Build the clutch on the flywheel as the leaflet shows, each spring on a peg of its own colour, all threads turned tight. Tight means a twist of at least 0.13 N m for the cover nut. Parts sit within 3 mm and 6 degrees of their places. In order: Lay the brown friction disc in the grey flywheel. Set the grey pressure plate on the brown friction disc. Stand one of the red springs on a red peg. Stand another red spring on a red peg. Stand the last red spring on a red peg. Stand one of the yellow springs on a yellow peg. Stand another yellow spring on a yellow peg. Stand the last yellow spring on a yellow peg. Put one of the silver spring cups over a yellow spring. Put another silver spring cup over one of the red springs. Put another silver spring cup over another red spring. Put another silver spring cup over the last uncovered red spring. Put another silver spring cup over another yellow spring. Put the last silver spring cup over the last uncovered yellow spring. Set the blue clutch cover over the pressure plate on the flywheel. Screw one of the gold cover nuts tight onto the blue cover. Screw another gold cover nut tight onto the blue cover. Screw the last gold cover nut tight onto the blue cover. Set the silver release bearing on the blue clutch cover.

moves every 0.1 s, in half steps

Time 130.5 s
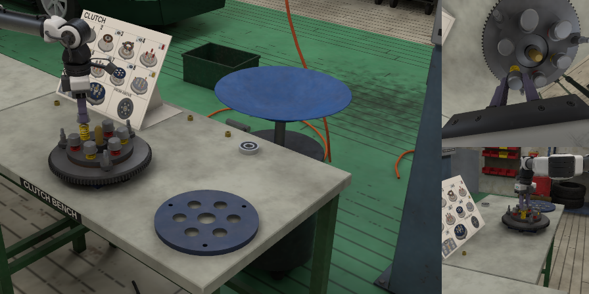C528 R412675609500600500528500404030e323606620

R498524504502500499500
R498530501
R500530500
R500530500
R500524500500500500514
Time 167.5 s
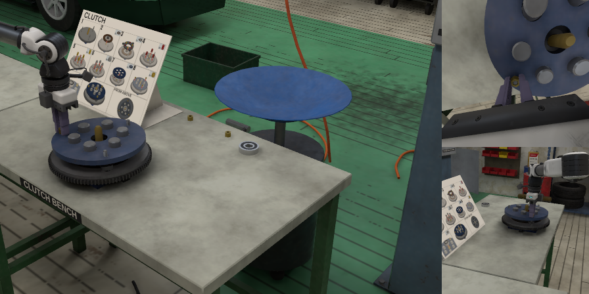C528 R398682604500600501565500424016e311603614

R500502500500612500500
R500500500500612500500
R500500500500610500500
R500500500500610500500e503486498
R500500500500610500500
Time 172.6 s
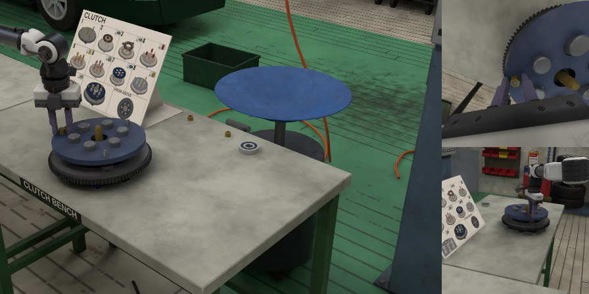C528 R398683604500600500599500512027e310607614

R500500500500422500500
R500498500500454500500
R500500500500480500500
hold
hold
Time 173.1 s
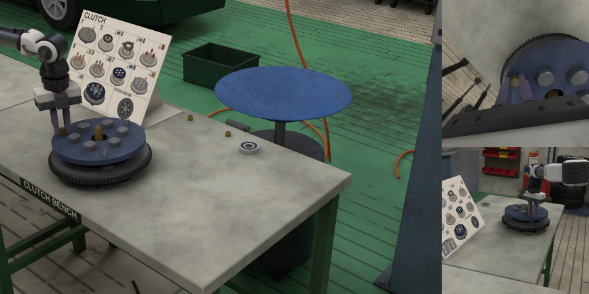C528 R398683604500600501586500550016e310609614

R501502502500500500500
hold
R501502502500500500493
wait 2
R501502502500530500500
R501502502500564500500
R501502502500590500500e503490500
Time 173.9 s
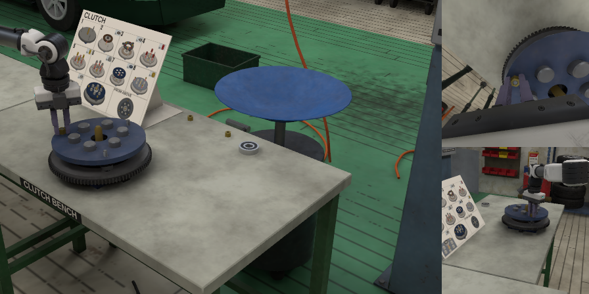C528 R398683604500600500595500531016e310609614

R501502502500604500500
R501502502500610500500e503486500
R501502502500612500500
R501502502499612498500e503486500
R501502502499612498500
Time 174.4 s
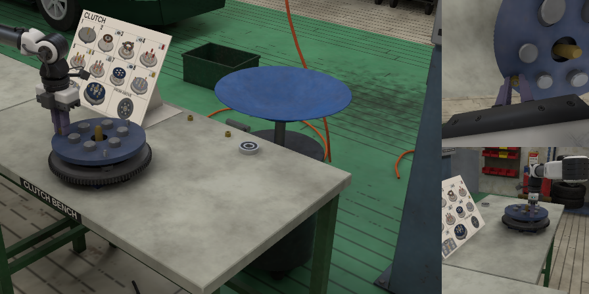C528 R398683604500600500580500439016e311606614

R501502502500612500500
R501502502500612500500e503490500
R503502500500612500500
R501502502500612500500e503488500
R501502502499612498500
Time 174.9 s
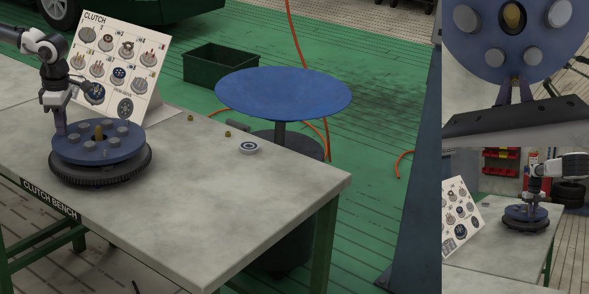C528 R398683604500600501490501400016e312603614

R501502502499612498500e502490499
R501502502500612500500
R503502500500612500500
R503502500500610500500e503492500
R501502502500610500500
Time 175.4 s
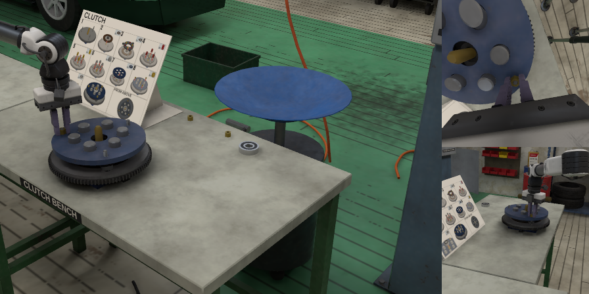C528 R398683604500600500411500455016e312601614

R501502502500612500500e503490500
R501502502500612500500
R501502502499612498500e503492500
R501502502499610498500
R500502500500610500500
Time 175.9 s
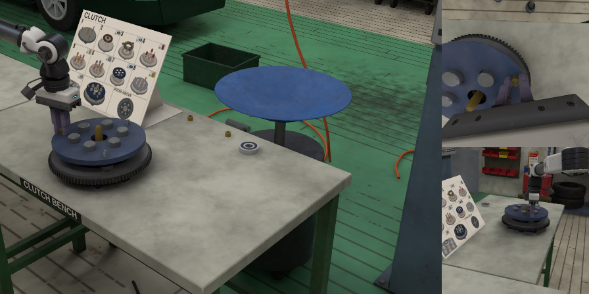C528 R398683604500600501415500552016e313599614

R500502500500610500500e502494499
R500502500499612498500
R500502500499606498511e502492499
R501502502500578500500
R501502502500546500500
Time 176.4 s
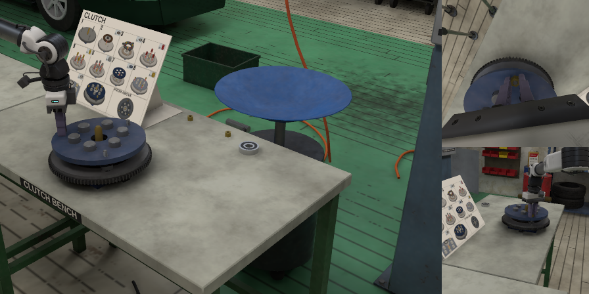C528 R398683604500600501490499600016e313597614

R501502502500520500500
hold
hold
hold
hold
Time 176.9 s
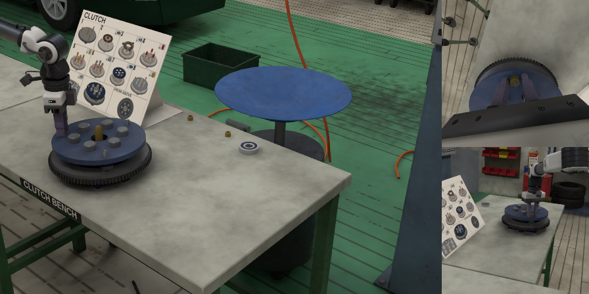C528 R398683604500600501499499600027e313597614

hold
R500500500500470500500
R500500500500438500500
R500500500500412500500e497504500
R499500498500398500500
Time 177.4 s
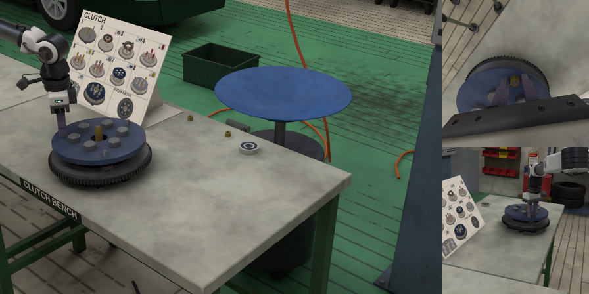C528 R399683604500600501461500592027e313598614

R499500498500390500500
R500500500500390500500e497504500
R500500500500390500500
R500500500500390500500
R502500499500388500500e498506501
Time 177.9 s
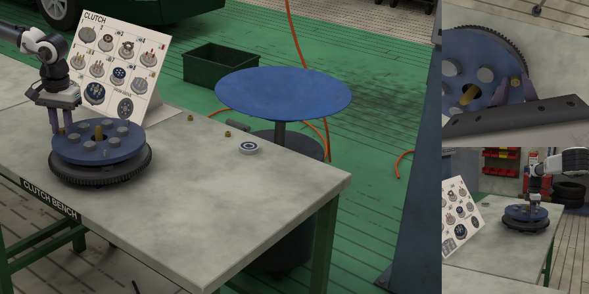C528 R398683604500600500401500517027e312600614

R502500499500388500500
R500500500500390500500
R500500500500390500500e498506501
R500500500500390500500
R500502500500390500500
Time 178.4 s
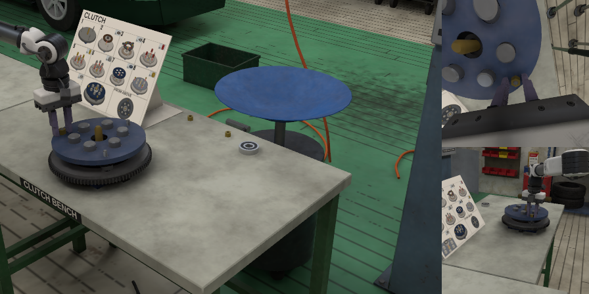C528 R399683604501600501433501426027e312602614

R500502500500388500500e500508500
R500500500498388501500
R500500500498390501500
R500500500500390500500e497508500
R500500500500390500500
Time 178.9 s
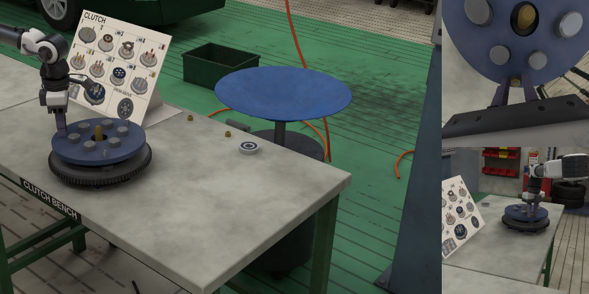C528 R398683604500600500528500404027e311604614

R500500500500390500500
R500500500500388500500e500510500
R500500500500388500500
R500500500500390500500e500508500
R500502500500390500500
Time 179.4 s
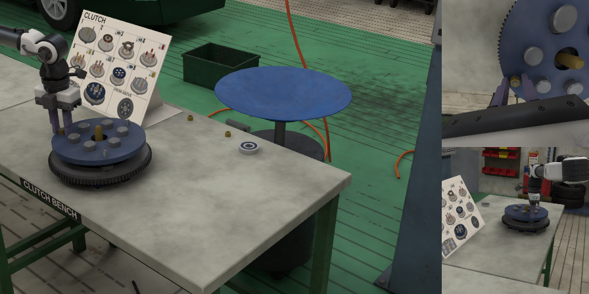C528 R398683604500600501596500473027e310607614

R500500500500390500500e500510500
R500500500500394500482
R500502500500422500500
R500502500500454500500e499504498
R500500500500480500500
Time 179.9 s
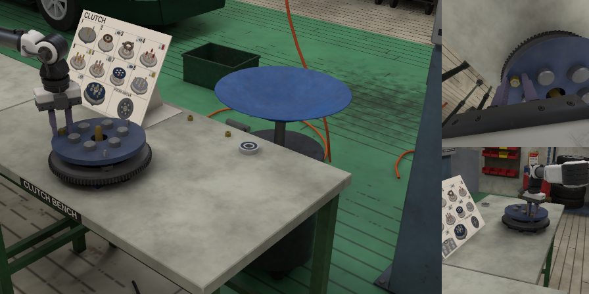C528 R398683604500600501588499548024e310610614

hold
R503500500500498500500
hold
R503500500500500500493
hold
hold
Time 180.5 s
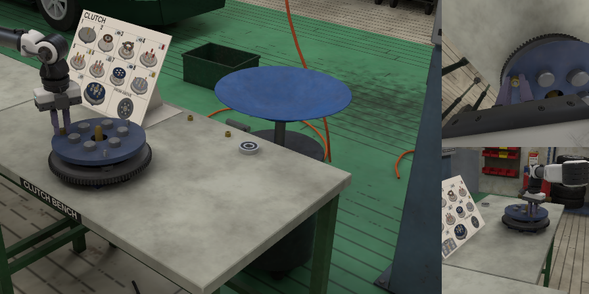C528 R398683604500600501586500551016e310610614

R501500502500532500500
R501500502500564500500
R503500500500590500500e503488500
R503500500500604500500
R503500500500612500500e503486500
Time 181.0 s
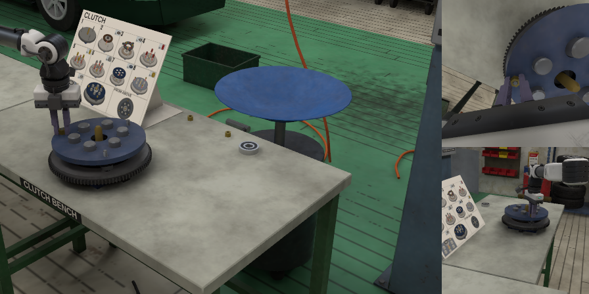C528 R398683604500600501600500496016e310608614

R503500500500614500500e504482502
R500502500500614500500
R500502500500614500500e501488502
R500502500500614500500
R500502500500612500500e504486502
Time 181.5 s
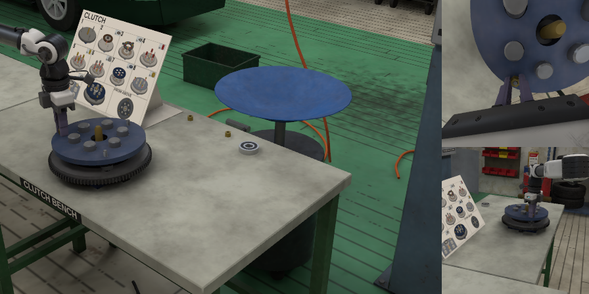C528 R398683604500600501548501412016e311605614

R500502500500612500500
R500502500500612500500
R500502500500612500500
R500502500500612500500e504488499
R500502500500612500500
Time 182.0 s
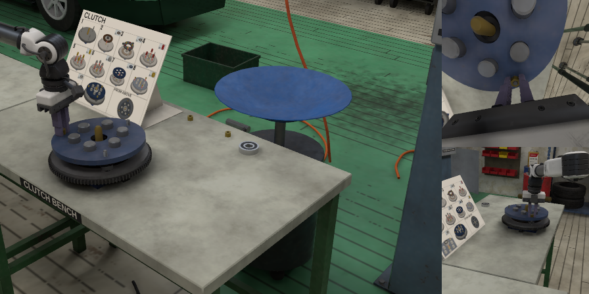C528 R398683604501600501450501413016e312602614

R501502502500612500500
R501502502500612500500e504490499
R501502502500612500500
R501502502500612500500e503490500
R501502502500606500500
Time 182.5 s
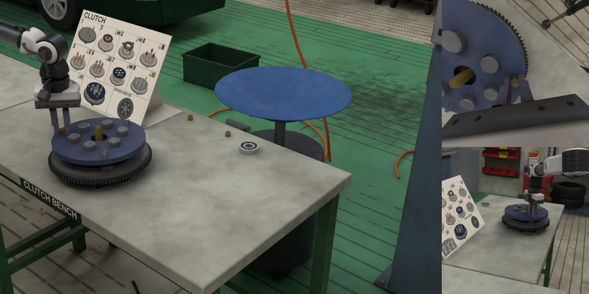C528 R398683604500600500400500497016e312600614

R501502502500578500500
R501502502500548500500
R500502500500524500500
hold
R502502499500504500500
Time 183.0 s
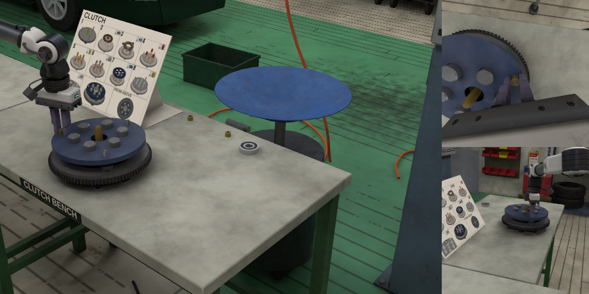C528 R398683604500600500407500536018e312599614

hold
R502502499500502500510
hold
hold
hold
hold
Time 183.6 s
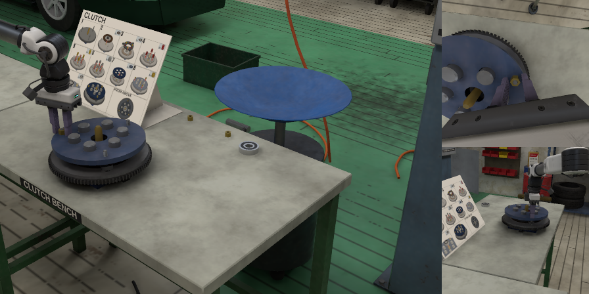C528 R398683604500600501407500537027e313599614

hold
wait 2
R502490499e499488498
R502474499e497478495
R500446500e492468489
R503430505e495462489
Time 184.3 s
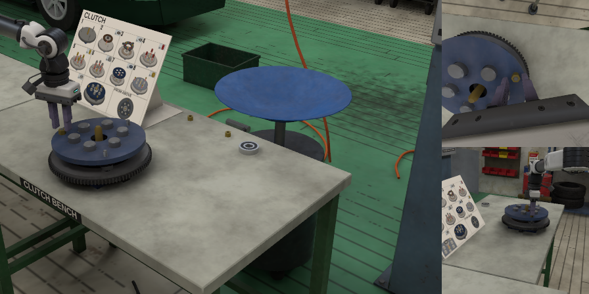C528 R399677604500600501407500537027e312595613

R530442525e521472505
R559466546e552490525
R576494556e570508536
R580512558e575516537
R579522560e579522535
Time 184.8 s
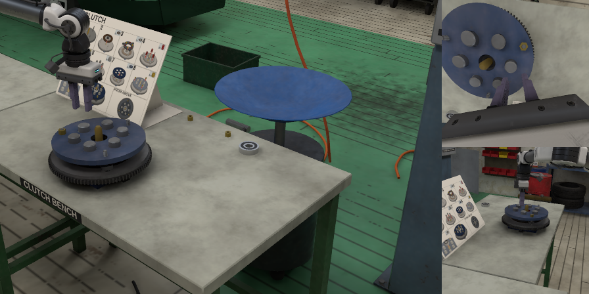C528 R413670615500600500407500537027e325594618

R580526561e577526529
R580528561e576528525
R579530560e575530520
R574526556e573526517
R566524552e565524513
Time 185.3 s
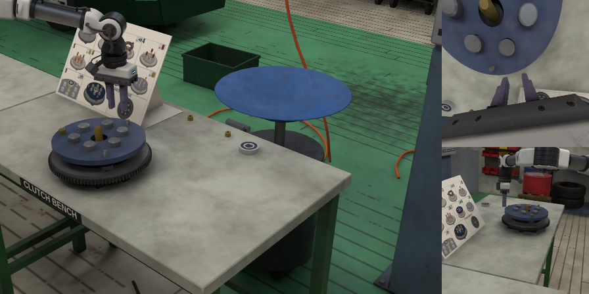C528 R433677631500600500407500537027e345601625

R549518539e549518507
R532514524e530512504
hold
R502502503
hold
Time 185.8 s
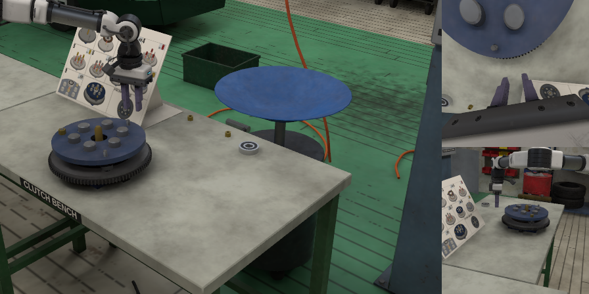C528 R441680636500600500407500537027e353604626

hold
B501500500
B508502500
R501500502 B516505500
B519506500
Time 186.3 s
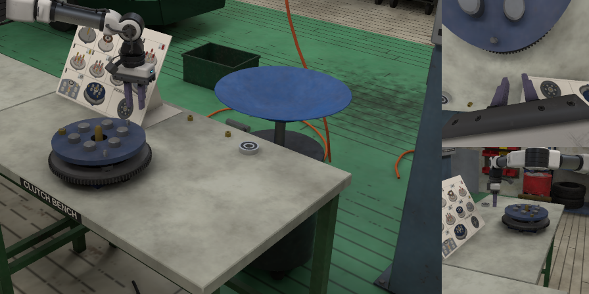C528 R444679640500600501407500537027e355603629

B512504500
hold
hold
hold
hold
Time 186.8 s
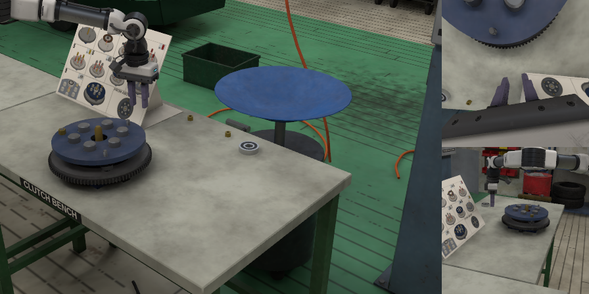C528 R445680642500600500407500537027e357604631

hold
hold
hold
hold
R514502500502498499506
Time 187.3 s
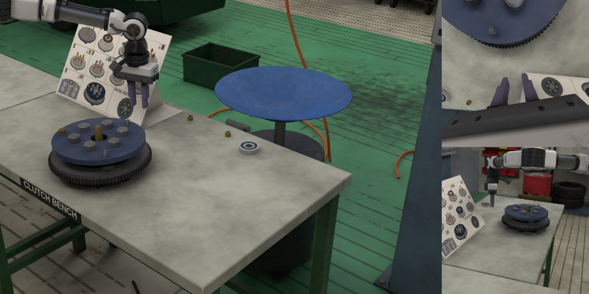C528 R445680642500600500407500536027e357604631

R530506498504494499500
R557514501508488497500
R579520508514482495500
R592522523518476495500e590508493
R594524539519472496500e596508486
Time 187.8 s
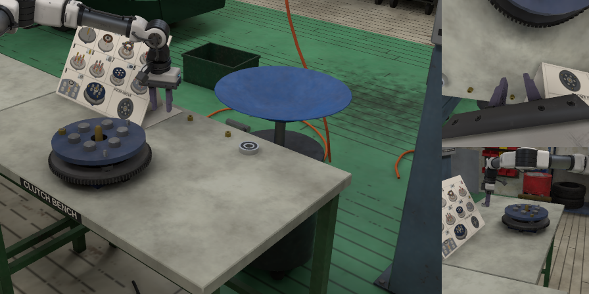C528 R463684645502599511402500521033e372606631

R583524562521470495500
R565524579522470497500
R545522595523470498500
R534524601522472499500e565522478
R525532595519476499500
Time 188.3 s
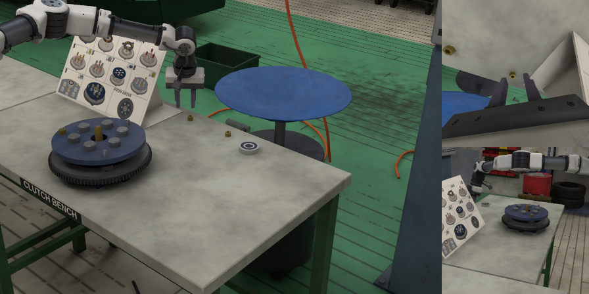C528 R477690668498596529400499495033e393612626

R520542577516480498500
R509542545510488500500
R504534517
R500518503
hold
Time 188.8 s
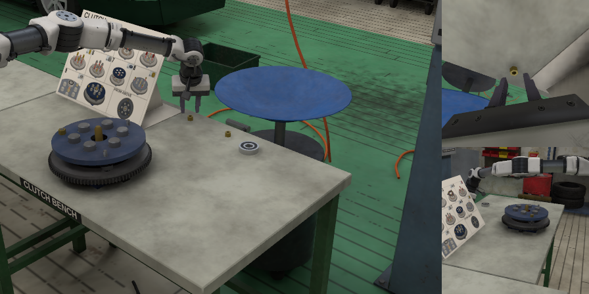C528 R479699675495594534401500488033e402619621

R498502501
hold
R500500500
hold
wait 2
R500506500
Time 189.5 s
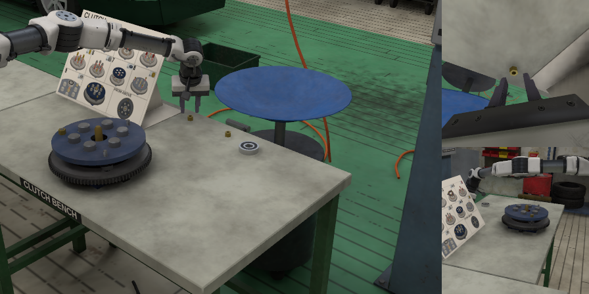C528 R479699675495594534401500488033e402619621

R502512499
R502522499
R502528499502500499500
R502526499
R500516500
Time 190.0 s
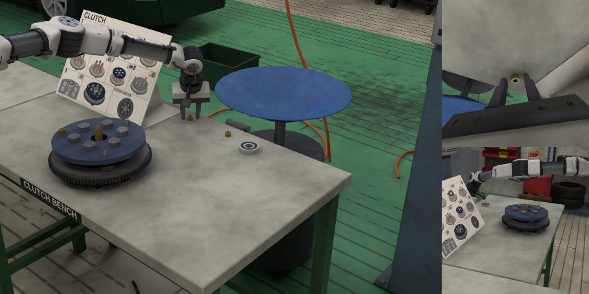C528 R479704675496594535401500488033e403623620

R500508500
hold
R500500500
R500500500500500500475
hold
R500500500
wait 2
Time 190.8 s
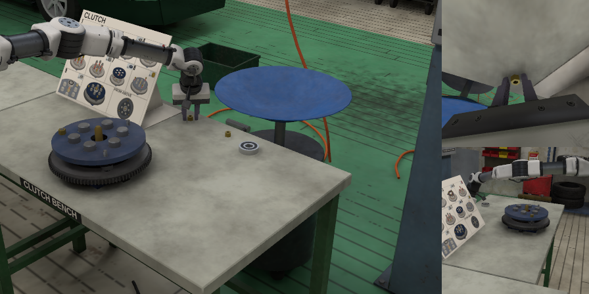C528 R479705675496594535401500488018e403623620

hold
hold
hold
R500486500e501486502
R498468497500496500500e498474504
R493448480500478500500e495464506
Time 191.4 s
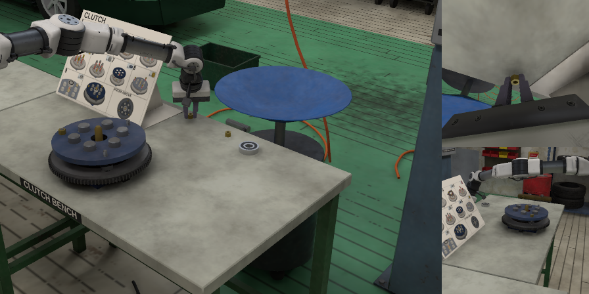C528 R479702675496594535401500487016e402620621

R486438456500458500500e496458505
R480442426498436501500e500460503
R476450407498420501500e506466498
R471464393500410503500e509480496
R473464392500406503500e509482496
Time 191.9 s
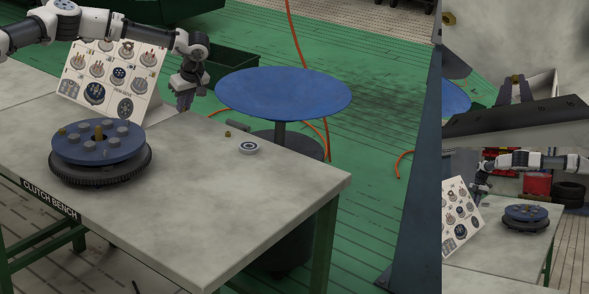C528 R474688656477594527425501434016e402611621

R469468390498402501500e502488499
R466470392498400501500e492488506
R462470397498400501500
R460472401498400501500
R458468405498398501500e447498522
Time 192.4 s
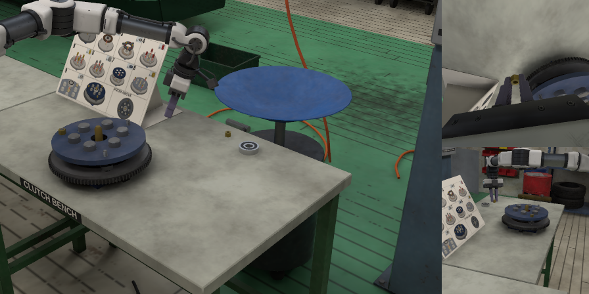C528 R465680628466594499505501400016e397609624

R453468409498398501500e435480526
R451470410498398501500
R448474412498398501500
R446470416498400501500
R442468418497400500500
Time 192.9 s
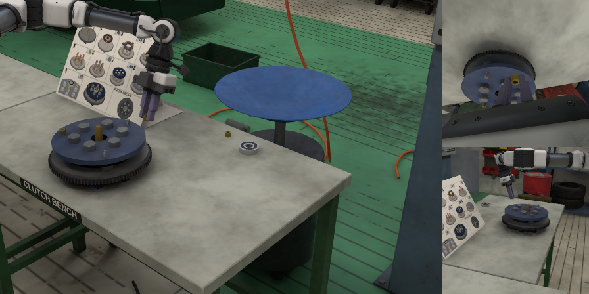C528 R452672605480594472582501443016e375607630

R440466418497400500500
R438466419497400500500e384444499
R436470420497404500500e386428485
R436478423498410501500e395440476
R446500433497420500500e415460477
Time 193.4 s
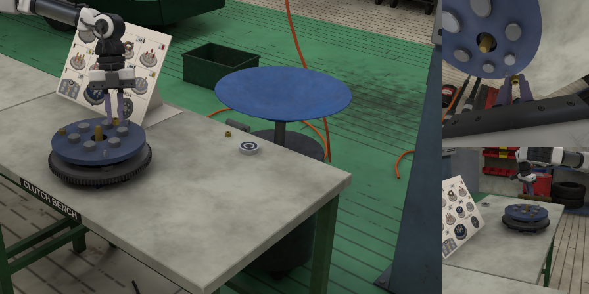C528 R436665584509594467596500526016e346595629

R459526448497434500500e443470481
R478536472497460500500
R491534491
R500520500
hold
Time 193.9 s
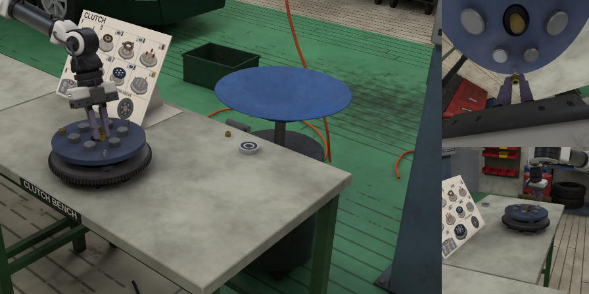C528 R431672577519594470584500555016e339593627

R500500500500500500500
R500500500
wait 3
R504504492
R508510484
R508522484
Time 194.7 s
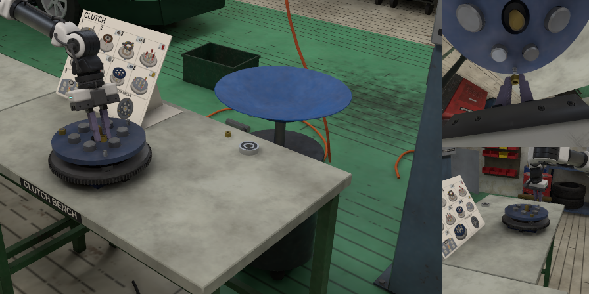C528 R432673576519594470584500555016e341594627

R506532491503500500500
R502530496
R500524497
R500518500
R500514500
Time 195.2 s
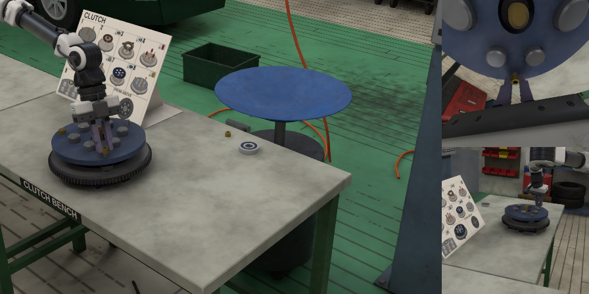C528 R433680574519594472584500555016e345597629

R500508500
R500504500
hold
hold
R500504500500500500511
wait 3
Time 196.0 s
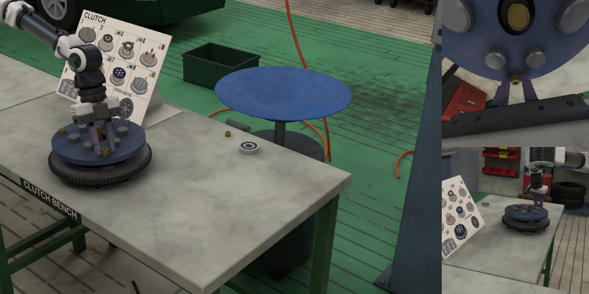C528 R433681575519594471584499555027e345597629

hold
hold
R500500500500502500500e504492499
R500500500501506502500
R497500500505516504500
